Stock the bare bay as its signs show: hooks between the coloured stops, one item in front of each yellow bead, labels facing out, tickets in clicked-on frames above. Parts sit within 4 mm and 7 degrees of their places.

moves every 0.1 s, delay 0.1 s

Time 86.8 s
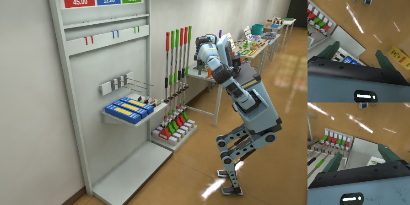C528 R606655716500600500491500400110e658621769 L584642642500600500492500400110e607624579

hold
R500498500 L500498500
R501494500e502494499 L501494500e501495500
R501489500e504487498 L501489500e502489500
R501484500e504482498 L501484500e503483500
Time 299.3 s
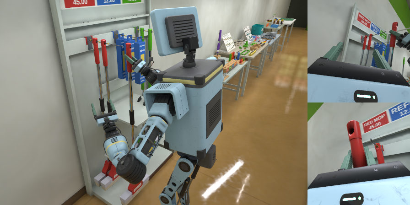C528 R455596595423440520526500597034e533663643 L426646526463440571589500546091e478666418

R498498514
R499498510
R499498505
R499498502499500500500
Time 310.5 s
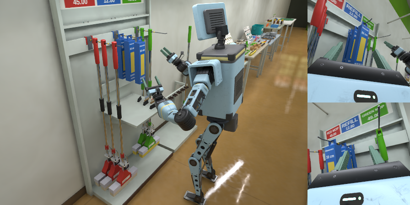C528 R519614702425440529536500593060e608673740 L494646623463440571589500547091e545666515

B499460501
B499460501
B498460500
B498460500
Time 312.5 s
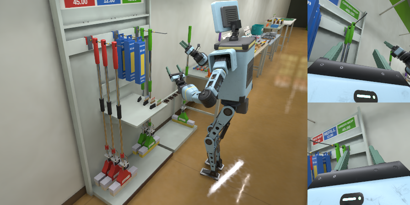C528 R564614768425440529536500593060e653673806 L539646689462440571588500547091e591666581

B499474501
B499476501
B499477500
B499478500
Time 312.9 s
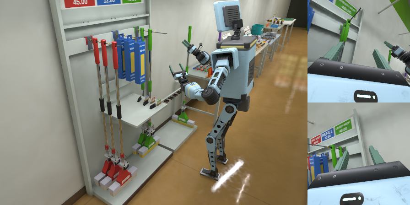C528 R570614777425440528535500594060e659673816 L545646698462440571588500547091e597666590

B499479500
B499481500
B499483500
B500484500
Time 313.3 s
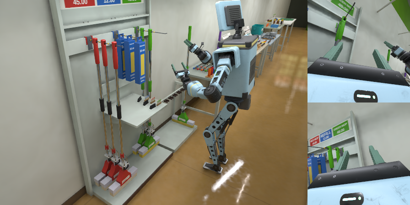C528 R575614785425440528536500593060e665673823 L550646706462440571588500547091e603666598

B500485500
B500487500
B499489500
B499490500
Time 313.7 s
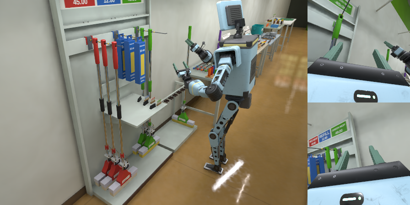C528 R579614790425440528536500593060e668673829 L554646711462440571588500547091e606666603

B500492500
B500493500
B500495500
B500496500
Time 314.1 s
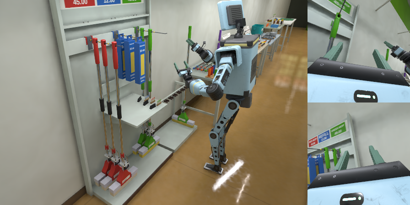C528 R581614793425440528535500593060e670673832 L556646714462440571588500547091e608666606

hold
hold
hold
hold
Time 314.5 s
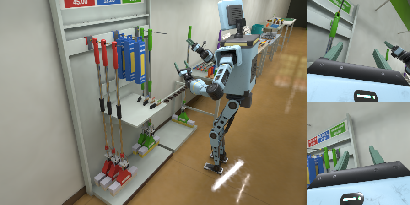C528 R582614794425440528535500593060e671673833 L557646715462440571588500547091e609666607

R501500507500503500500
R502501515500506500500
R504502527500511500500
R505502536500515500500
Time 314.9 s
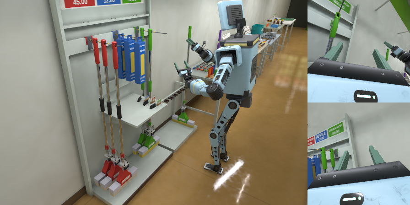C528 R582614797426440532540500592060e672673833 L557646715462440571588500547091e609666607

R506502542500517500500
R507503543500518500500
R507503544500519500500e505498505
R507503543500518500500e503496505
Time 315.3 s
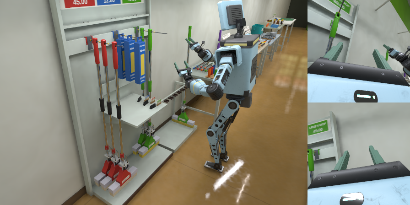C528 R584615814436440549561500579060e675674835 L557646715462440571588500547091e609666607

R507502543500518501500e503497504
R508502543500519500500e502498503
R508503543499519500500e500497502
R508503542499518500500
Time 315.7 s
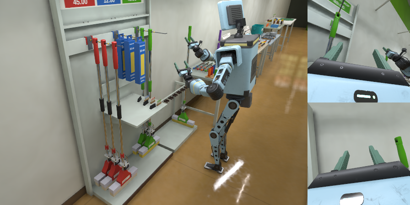C528 R587616833452440564580499559060e676672837 L557646715462440571588500547091e609666607

R508502542500518500500
R508503542500518500500
R508503541500518500500
R508502541500519500500
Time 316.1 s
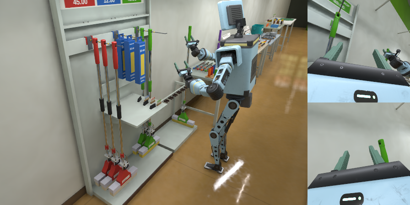C528 R591618852471440575594500535060e676671838 L557646715462440571588500547091e609666607

R508503541500518500500
R508503542499518501500
R509503541499518501500e488488500
R508503540500518500500e487486500
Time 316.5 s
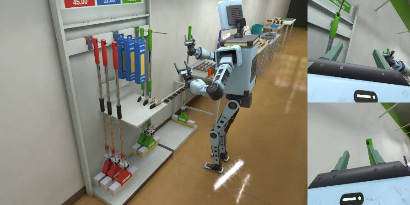C528 R594619870494440580600500508060e672668837 L557646715462440571588500547091e609666607

R508503538500518500500
R508503535499516500500
R505502526499512500500
R504501518499508500500
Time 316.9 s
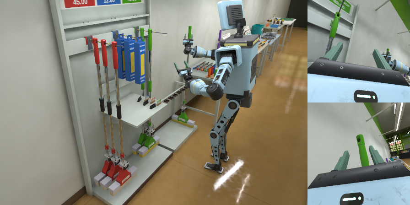C528 R598620887515440578598500482060e666662837 L556646715462440571588500547091e609666607

R502500508
R500500503500501500500
hold
hold
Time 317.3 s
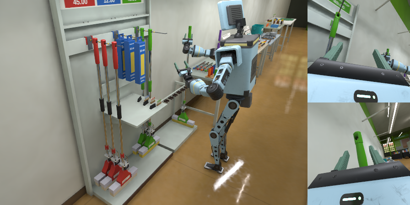C528 R599620892521440577597500474060e663659836 L557646715462440571588500547091e609666607

hold
hold
hold
hold
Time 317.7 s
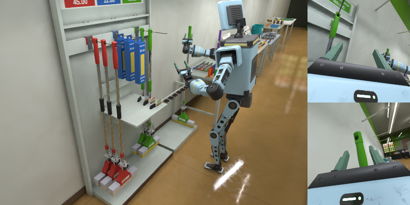C528 R598620892521440577597500474060e663659835 L557646715462440571588500547091e609666607

hold
R503498507500500500492
R506495514
R508493522500500499500
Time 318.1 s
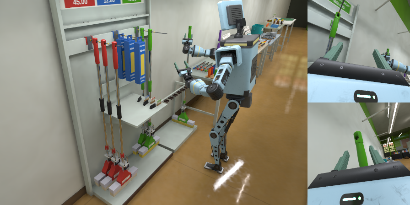C528 R599620893521440577597500474055e663659836 L556646715462440571588500547091e609666607

R508494527
R508496528
R507498524
R506500519
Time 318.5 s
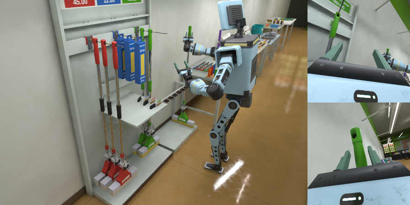C528 R602617902520440577597499474052e665656839 L557646715462440571588500547091e609666607

R504501514499499500460
R501500507499499500460
R500500503500500500460
R500500501500500500465
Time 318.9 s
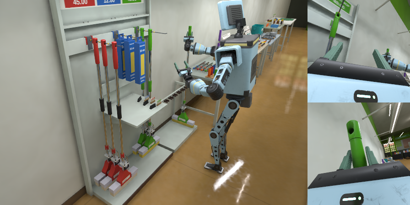C528 R604617910520440578597499475035e665654840 L557646715462440571588500547091e609666607

hold
R500500500
hold
hold
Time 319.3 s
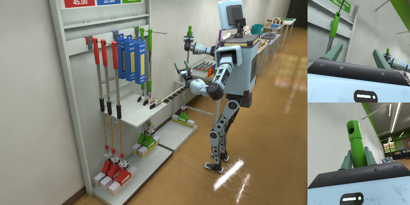C528 R604617910520440578597499475034e665654840 L557646715462440571588500547091e609666607

hold
hold
hold
R500499500
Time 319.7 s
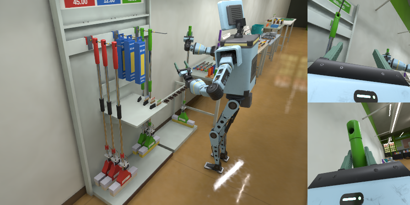C528 R604617910520440578597499475034e665654840 L557646715462440571588500547091e609666607

R500498500
R500495499
R501492499
R504488497
R507486494
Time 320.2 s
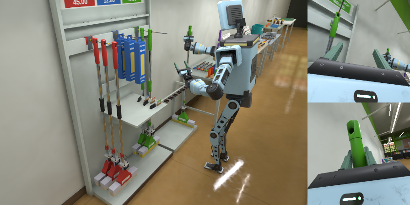C528 R604616910519440578597499475034e665654840 L556646715462440571588500547091e609666607

R511484493501500501500
R514484491
R518483487501499501500
R522484484501498501500
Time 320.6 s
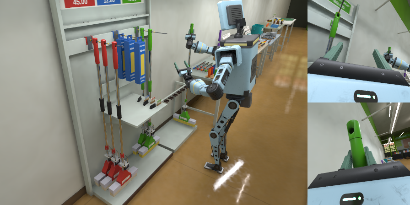C528 R609610906519440578597499476034e671655843 L556646715462440571588500547091e609666607

R526484481501496500500
R529484478501493500500e539506515
R530485475501491500500e541504514
R528485473502490501500e539503511
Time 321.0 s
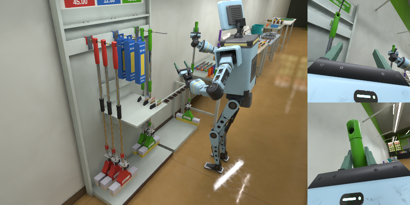C528 R620604897512441580599499484034e685659849 L556646715462440571588500547091e609666607

R522486469502488501500e534502508
R516487465501486502500e529501505
R510489462501485502500e520501503
R504491459501485502500e511502501
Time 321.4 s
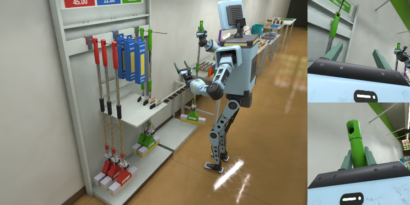C528 R629599883496440580600498504034e701660853 L557645715462440571588500547091e609666607

R495495456500486502500e499505498
R489494453500487502500e489505495
R484496451500487502500e481508493
R480498448500487501500e474510491
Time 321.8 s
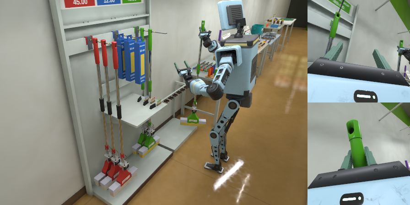C528 R628597867481440578597499522034e702662852 L557645715462440571588500547091e609666607

R479499448501487501500e471510489
R479498448501487501500e470509487
R480498448501487500500e469508485
R480498448501487500500e468507483
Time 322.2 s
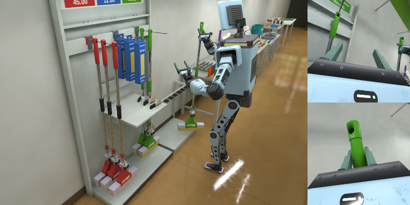C528 R619597844467440573591500541034e690666847 L556646715462440571588500547091e609666607

R479498450501487500500e469505483
R479498452501486500500e471503483
R479498455500485500500e475503484
R479498459500485500500e479502485
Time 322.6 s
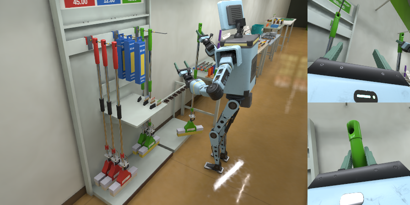C528 R610597822453440565581500558034e676669839 L556646715462440571588500547091e609666607

R479498462501484501500e483500488
R478499466501484500500e488499492
R478499471501483500500e491498495
R478497473501482499500e495496498
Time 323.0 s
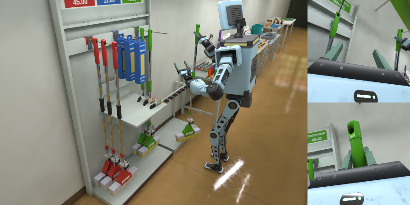C528 R600597803438440550563501578034e668670833 L556646715462440571588500547091e609666607

R479499476501483499500e497496501
R481498479501484499500e498495502
R482499482501486499500e499496503
R486498485501488499500e498496503
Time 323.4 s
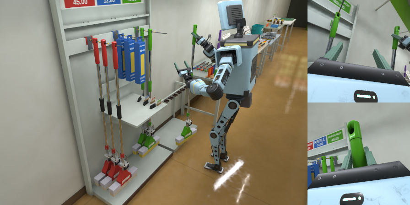C528 R591597793427440533541501591034e666669832 L556646715462440571588500547091e609666607

R489498488500490499500e498496502
R491499491500492499500e499497502
R495497493500495500500e499497501
R496499496500497500500e499498501
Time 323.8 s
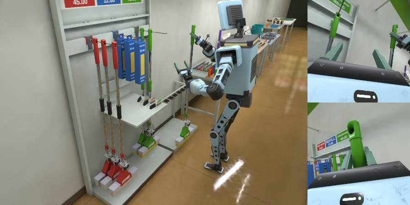C528 R586597788423440522528500596034e665668832 L556646715462440571588500547091e609666607

R498499498e499499501
Re499499501
hold
hold
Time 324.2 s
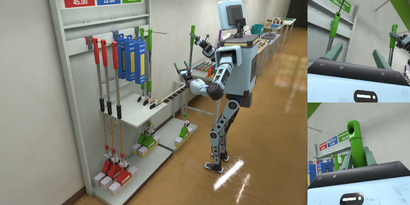C528 R586597787423440521526500597034e665667832 L556646715462440571588500547091e609666607

hold
hold
hold
hold
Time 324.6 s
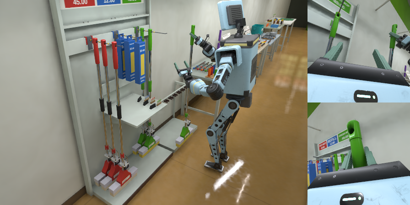C528 R586597787422440521526500597034e665667833 L556646715462440571588500547091e609666607

hold
R500498499
B500503500
B500507500
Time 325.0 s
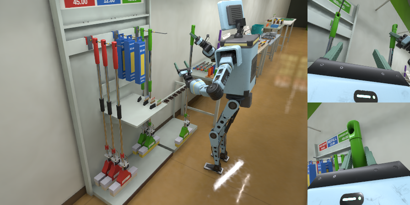C528 R586597787423440521526500597034e665667832 L556646715462440571588500547091e609666607

B500511500
R499498498 B500514500
B500517500
B501520499
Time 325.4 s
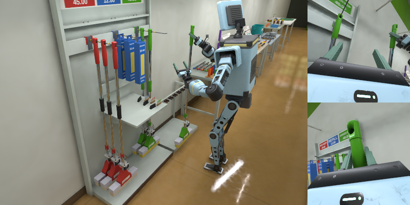C528 R583597783422440520526499597034e663667829 L554646711462440571588500547091e607666603

B501524499
B500526500
B500529500
B501531500
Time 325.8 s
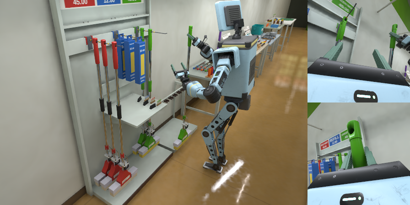C528 R577597774423440521526500597034e658667821 L548646702462440571588500547091e601666595

B501533499
B501535499
B500536500
B500537500
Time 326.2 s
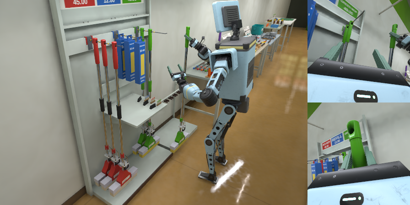C528 R569597762423440521526500597034e650667808 L539646690462440571588500547091e593666583

B501538499
B501538499
B501538500
B500539500
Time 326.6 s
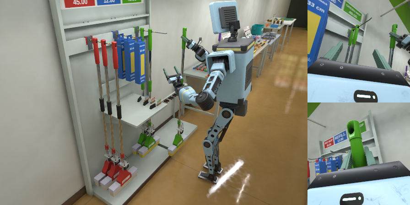C528 R560597748423440521526500596034e641667795 L530646676463440571589500547091e584666570

B500538499
B501537499
B501536500
B501535500
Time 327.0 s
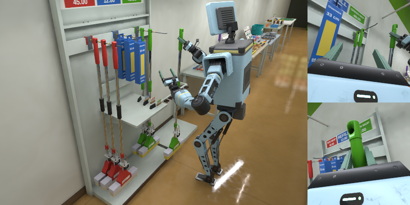C528 R553597735423440521527500596034e632667781 L523646664463440571589500546091e574666556

B500533499
B500530499
B500528500
B501525500
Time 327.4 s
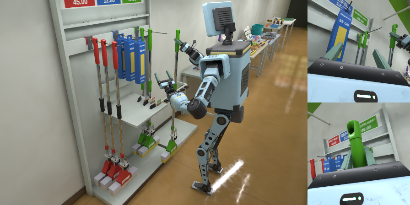C528 R544597722423440521527500596034e624667769 L514646650463440571589500546091e566666544

B501522500
B500519500
B500517500
B500513499
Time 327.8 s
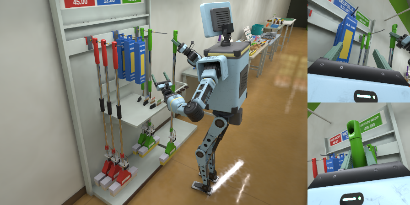C528 R538597715423440521527500596034e618667760 L508646643463440571589500546091e561666535

B500510499
B500506500
hold
hold
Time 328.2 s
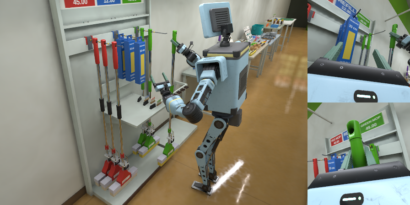C528 R536597711423440522527500596034e616667756 L506646640463440571589500546091e558666532

hold
hold
hold
R496498500500500500500
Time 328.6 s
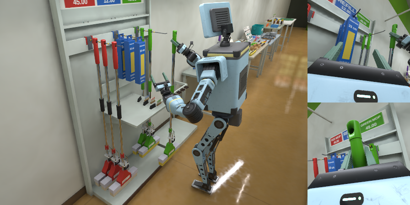C528 R536597712423440521527500596034e616667757 L506646640463440571589500546091e558666532

R492499501
R487499502
R485498503
R485498505
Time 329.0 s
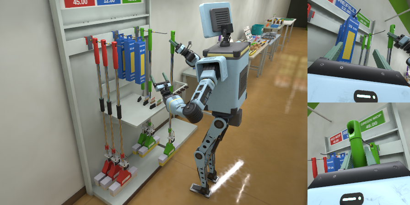C528 R532598712423441522527500596034e615667756 L506646640463440571589500546091e558666532

R487498507
R488499509
R488499509
R488499509
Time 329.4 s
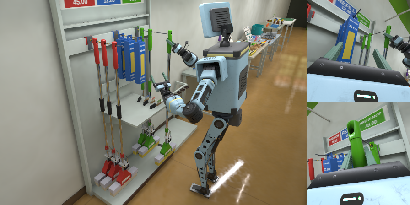C528 R526598716423440522527501596034e614666755 L506646640463440571589500546091e558666532

R487498509
R486499509
R485500510
R484501512
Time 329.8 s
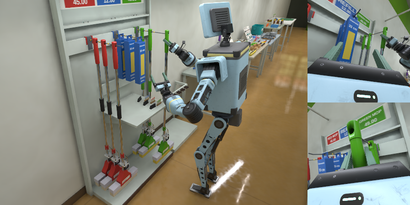C528 R520598720423440521527499596034e613665756 L506646640463440571589500546091e558666532

R482501513
R480500514
R478499515
R481500514
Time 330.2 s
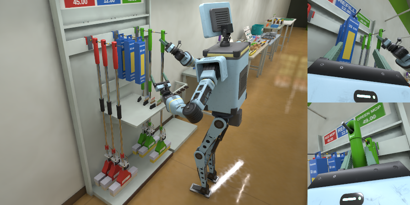C528 R512599726423440521527500596034e612664755 L506646640463440571589500546091e558666532

R485501511
R491501507
R494501504
hold
